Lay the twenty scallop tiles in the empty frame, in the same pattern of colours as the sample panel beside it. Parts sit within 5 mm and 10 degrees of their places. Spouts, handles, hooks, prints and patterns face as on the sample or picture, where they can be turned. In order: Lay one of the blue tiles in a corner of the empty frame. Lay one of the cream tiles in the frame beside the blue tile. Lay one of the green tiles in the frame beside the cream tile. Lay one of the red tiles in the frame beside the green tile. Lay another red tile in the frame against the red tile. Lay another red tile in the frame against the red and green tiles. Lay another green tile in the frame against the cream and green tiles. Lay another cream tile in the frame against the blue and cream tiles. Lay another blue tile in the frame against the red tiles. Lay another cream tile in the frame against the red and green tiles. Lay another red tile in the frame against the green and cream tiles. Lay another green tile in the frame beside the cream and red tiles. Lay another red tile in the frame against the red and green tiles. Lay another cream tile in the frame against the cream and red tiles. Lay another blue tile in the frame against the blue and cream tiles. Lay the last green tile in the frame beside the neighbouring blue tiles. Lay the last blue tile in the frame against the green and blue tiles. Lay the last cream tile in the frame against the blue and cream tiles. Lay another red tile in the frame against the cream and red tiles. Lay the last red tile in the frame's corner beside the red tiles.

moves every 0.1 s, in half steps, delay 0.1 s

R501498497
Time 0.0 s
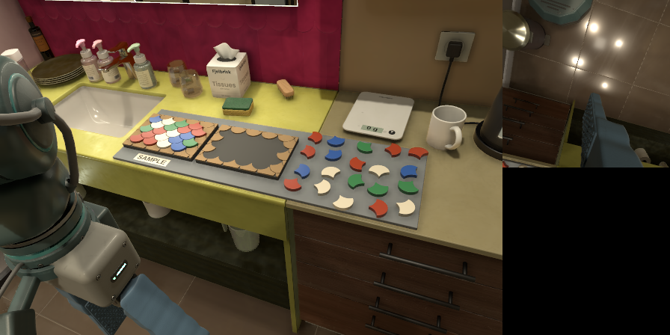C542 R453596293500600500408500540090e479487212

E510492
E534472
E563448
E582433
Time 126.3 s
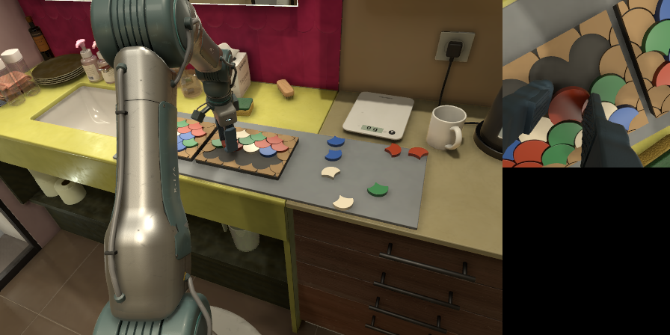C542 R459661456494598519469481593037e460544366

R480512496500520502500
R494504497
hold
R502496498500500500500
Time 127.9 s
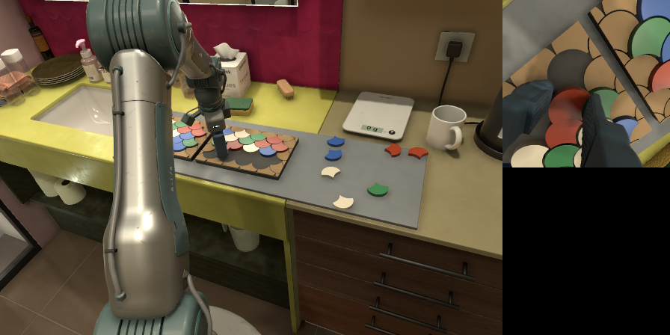C542 R456665457496598518479481596037e457546368

hold
hold
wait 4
R502496498
R505496497
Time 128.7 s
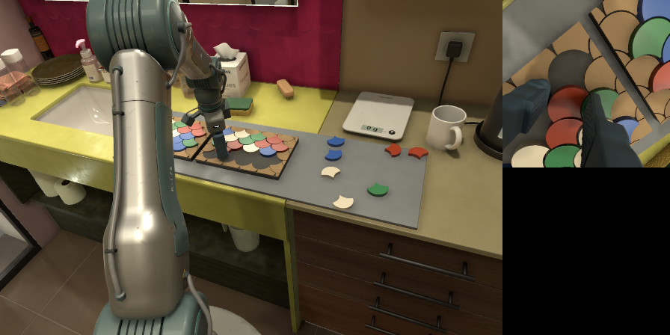C542 R456665457496598518479481596040e457546368

hold
hold
hold
R500486498
R503474496500498500504
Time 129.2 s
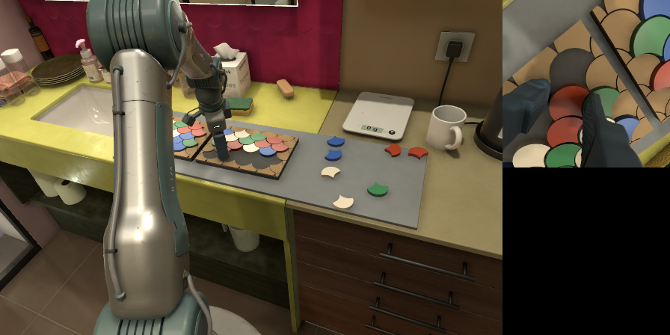C542 R456665457496598518479481596040e457546368

R514470490502486500500
R529478482502470500500
R552490469500448500500
R571496460498430500500
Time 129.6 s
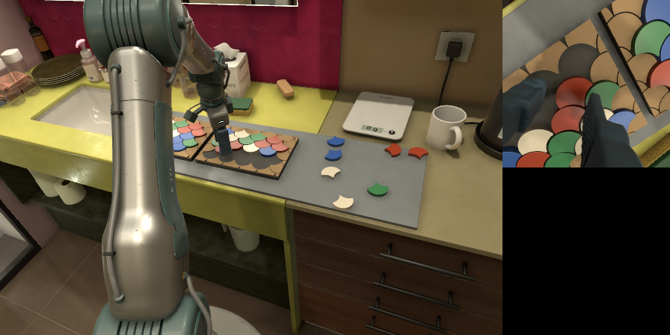C542 R458661456495598519473480594044e459543365

R586496450500416500500
R594496445500406500500
R597498442500402500500
R598498444500400500500
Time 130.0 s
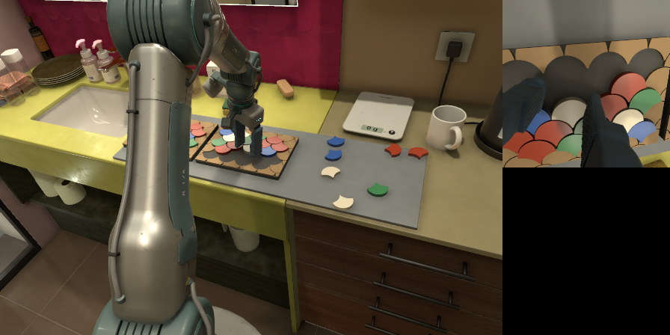C542 R475660446486598513424481563044e469542362

R599500443499400498500
R598498441499400498500
R597498443498400499500
R596498442498400498500
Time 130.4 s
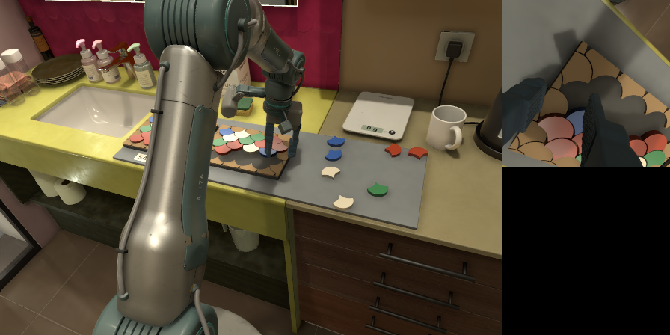C542 R495661435481598501402481498044e480543361

R597498445498400498500
R596498445499402498500
R588502450499412497500
R572508456500426497500
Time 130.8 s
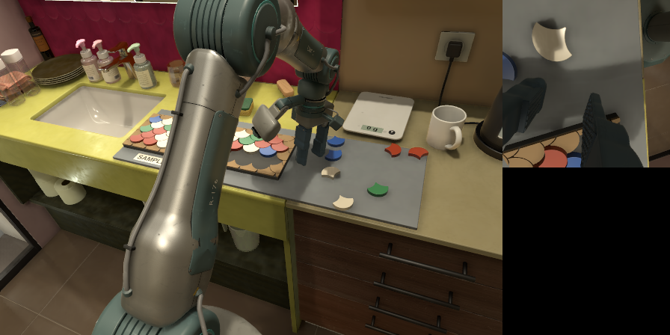C542 R515660424485598489426481435044e488546360

R550514471499448499500
R531518481499466498500
R515512493499484498500
R505502497501494497500
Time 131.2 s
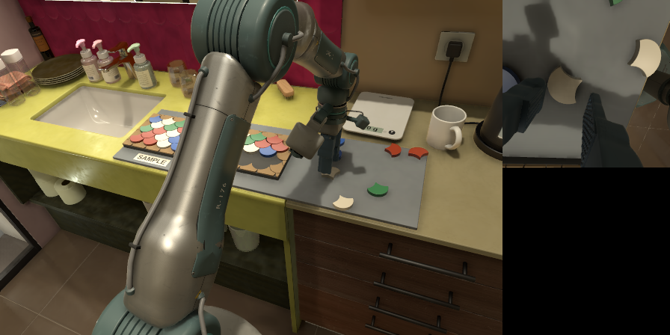C542 R526663417490598484456481412044e492548359

hold
hold
R497498499
hold
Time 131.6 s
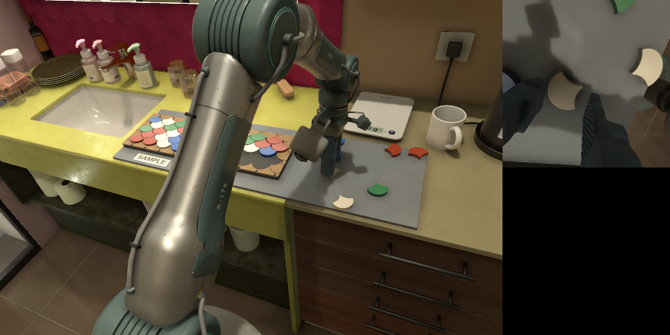C542 R528664417492598484460482410044e493548359

R496498500
R496498500
hold
hold
R500508500
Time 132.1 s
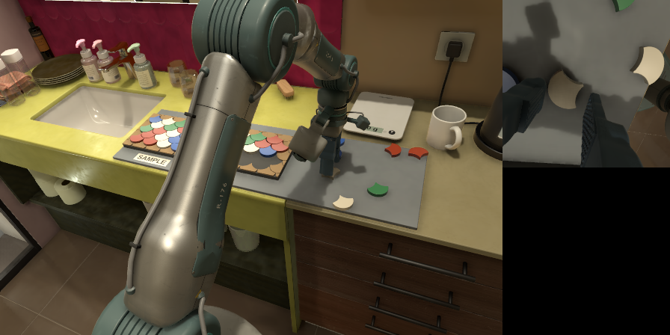C542 R527664417492598484460482410044e492548360

R501520502
R501524502
R499520503
R498510501
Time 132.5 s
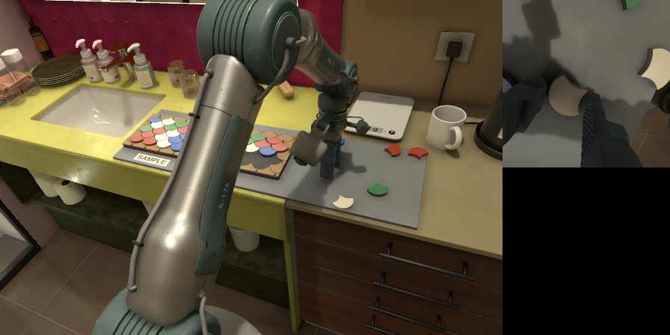C542 R528668418492598484460482410044e493550361

hold
R498498496
R499498498500500500488
hold
R499498498
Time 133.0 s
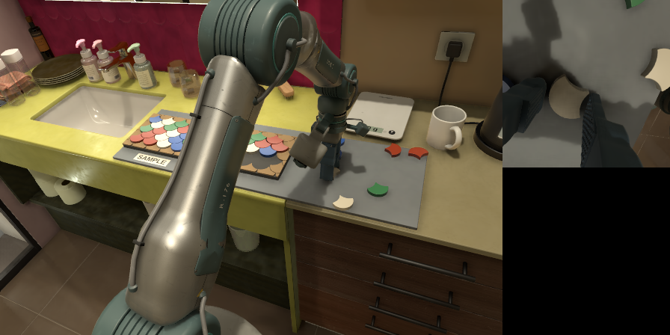C542 R527669418492598484460482410044e494550362

hold
hold
hold
hold
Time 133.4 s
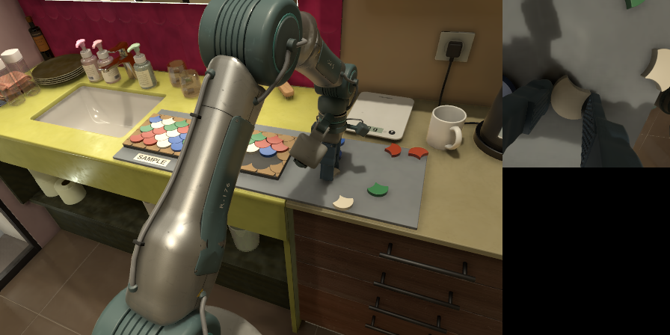C542 R527669418492598484460482410038e494550362

hold
R499480498500500500493
R497464499500504500500
R492454502500516500504
R483458507500530500500
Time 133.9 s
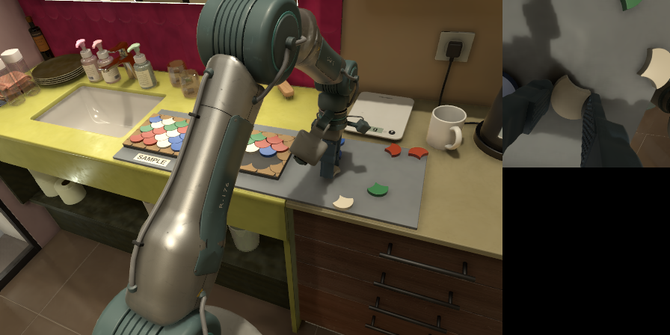C542 R527666418492598484459482411037e493549361

R472472515500552500500
R460486520500572500500
R453496525500588500500
R449498528502598501500
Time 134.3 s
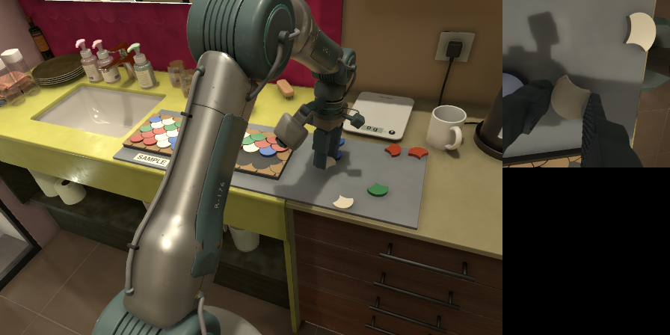C542 R522661421487598487431482430037e491547359

R447498528502602501500
R447496526501602503500
R448496529502602502500
R448498528502602500500
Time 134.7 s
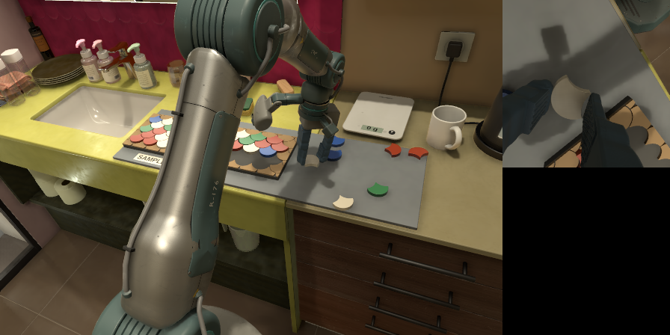C542 R513661426482598497403482483037e487544358

R448498528500602500500
R447496529500604500500
R447496529503604501500
R447496528503602500500
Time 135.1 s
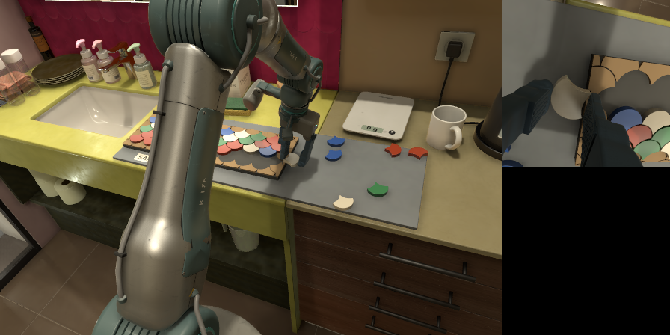C542 R502661433485598511422482560037e481540356

R451496528503600500500
R451496529500600500500
R452498527500598500500
R452498526500594500500
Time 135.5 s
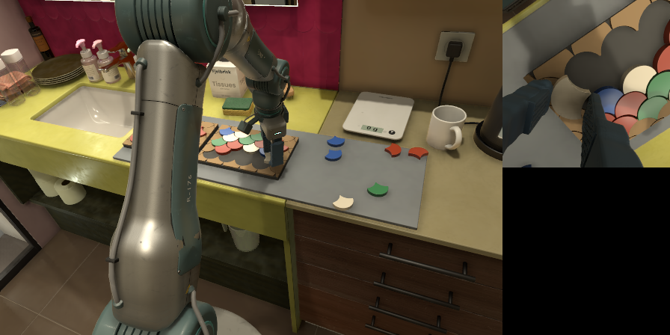C542 R493661438495598519472481594037e473537355

R453498524502592500500
R454496524502594500500
R457496523502590499500
R461498521500582500500
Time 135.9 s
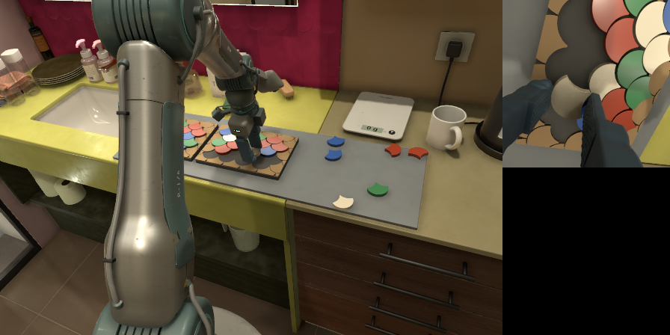C542 R481661444508598518544480588037e465538359

R469504516500564500500
R478512510500546500500
R489512505500526500500
hold
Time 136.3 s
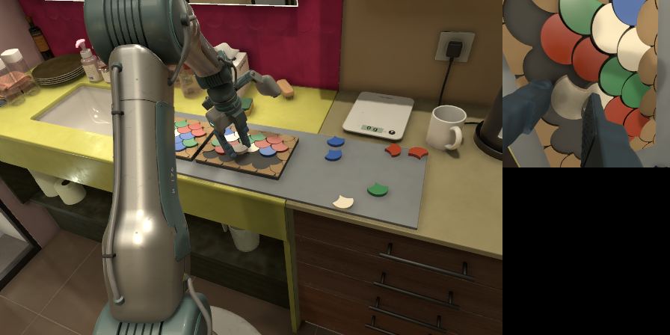C542 R475662448516598512579480558037e460542364

hold
R501496498502502501500
hold
hold
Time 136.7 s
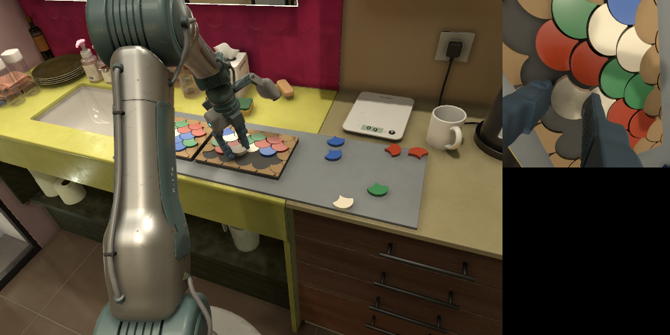C542 R474663448516598511581480554037e459543365

hold
hold
hold
R503496495
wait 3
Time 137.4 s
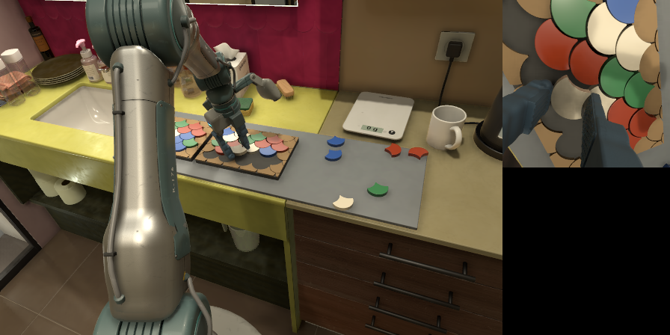C542 R474663448516598511582480554037e460543365

R501502498
R501508498
R502508501498502499500
R504504502500504500500
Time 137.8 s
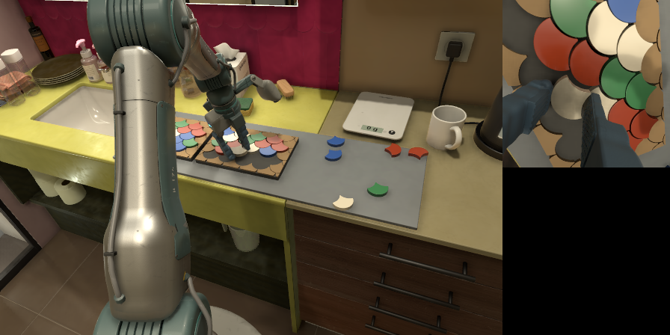C542 R474664448516598511582480554037e460543365

R504500502500504500500
R503500499
hold
R501498498500500500510
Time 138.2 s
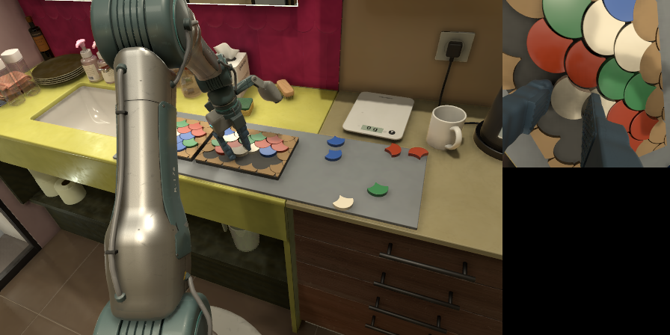C542 R475665449517598510583480552037e460544366

R501498498500500500503
hold
hold
hold
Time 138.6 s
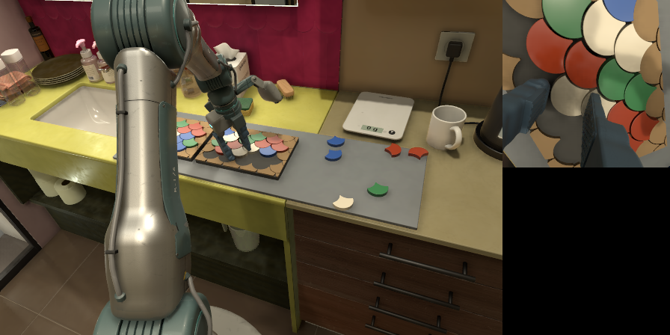C542 R475665449517598510583480552040e460545367

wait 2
R502484496
R504472497500498500510
R516470499502486501500
R533480502500468500500
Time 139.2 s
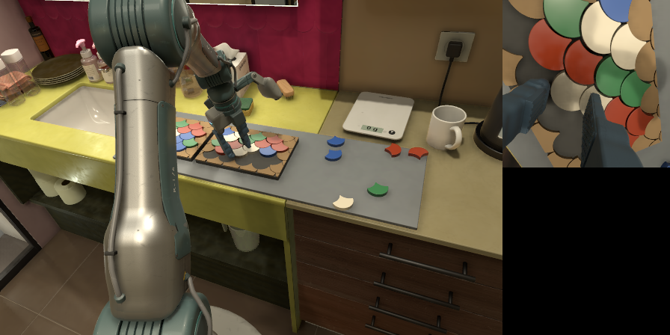C542 R475662449517598511582480554041e460544365

R560490504499444502500
R578496509499426502500
R593498511499414502500
R597496510500408500500
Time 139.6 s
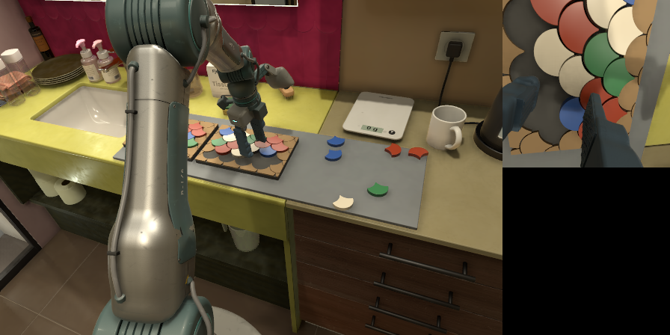C542 R488661451510598515553482583050e466543364

R599496510500404500500
R600498510500402500500
R603498511500398500500
R607498512498394500500
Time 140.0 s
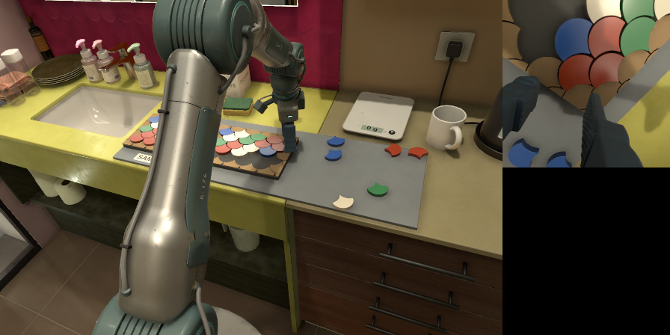C542 R508660454498598517490483598050e479547365

R603500511500400500500
R590506509500410500500
R570510506501430498500
R545516504501452498500
